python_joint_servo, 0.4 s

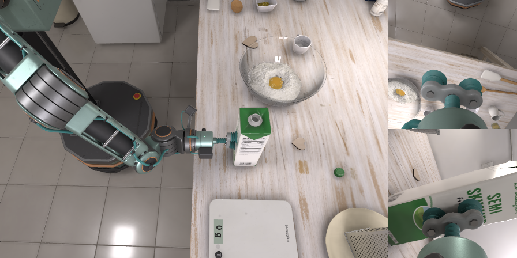R joints 92 41 12 76 -63 43 21, 698 -449 929, 100 1 1, -1 -2 100, 0. L joints 150 -7 40 88 30 -61 12, 512 0 1180, 0 0 -100, 0 100 0, 40. Torso joints 697. Camera 635 -737 1562, -7 45 -89, 100 4 -6
right.servo_j([1.606, 0.720, 0.205, 1.328, -1.092, 0.758, 0.371])
right.gripper.move(0.000)
left.servo_j([2.611, -0.128, 0.698, 1.528, 0.521, -1.064, 0.207])
left.gripper.move(0.040)
torso.move(0.697)

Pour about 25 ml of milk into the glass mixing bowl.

right.servo_j([1.612, 0.720, 0.205, 1.332, -1.091, 0.757, 0.370])
left.servo_j([2.611, -0.128, 0.697, 1.527, 0.521, -1.064, 0.206])
